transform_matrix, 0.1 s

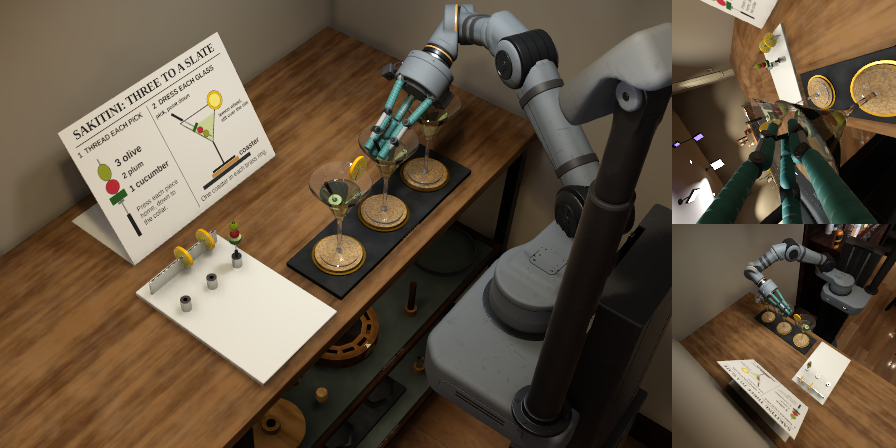R 470 -122 212, -1 88 -48, 42 -44 -80, 19. Camera -268 945 1369, 42 -54 -73, -78 -62 1
matrix: 0.910 0.415 -0.006 0.470 0.206 -0.438 0.875 -0.122 0.361 -0.797 -0.484 0.212; gripper: 0.019

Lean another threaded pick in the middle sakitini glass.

matrix: 0.910 0.416 -0.007 0.470 0.207 -0.438 0.875 -0.123 0.361 -0.797 -0.484 0.212
